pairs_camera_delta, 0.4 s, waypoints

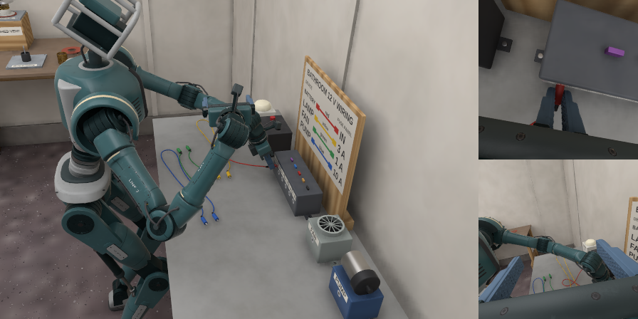R -35 -166 1227, -10 -49 86, 99 -7 7, 110. L 116 18 1605, 38 72 57, 22 53 -82, 11. Base. Camera 957, 3 -83 -56

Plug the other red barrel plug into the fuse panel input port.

R: position x=+2 y=+1 z=+0 rotation rx=+0.0 ry=-0.1 rz=+0.1 | L: position x=-2 y=+2 z=+1 rotation rx=-0.2 ry=+0.5 rz=-0.6 grip=-11 | base forward=+0 left=+0 turn_left=+0.0
